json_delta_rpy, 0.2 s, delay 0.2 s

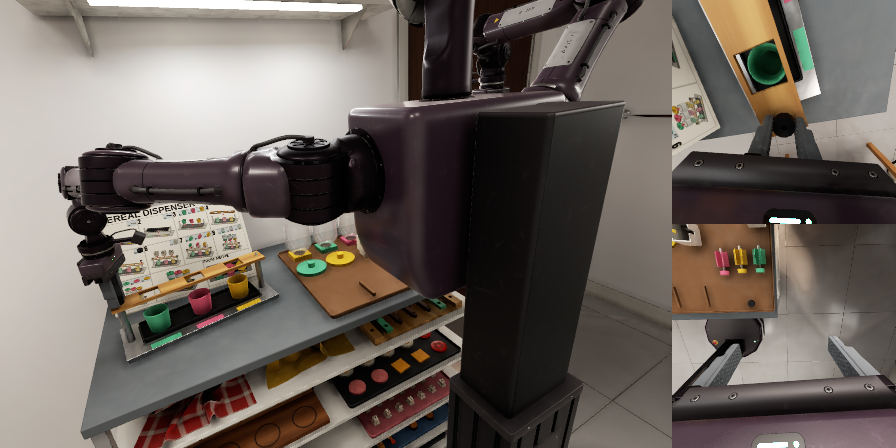R 361 -468 1210, 0 0 -100, 7 -100 0, 110. L 514 580 937, 0 0 -100, -97 26 0, 26. Base. Camera -353 398 1355, 84 -40 -36, -46 -89 -8

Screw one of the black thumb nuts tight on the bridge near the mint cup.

{"left": {"rotation": {"roll": 0.0, "pitch": 0.0, "yaw": -22.6}, "grip": 0.00}}
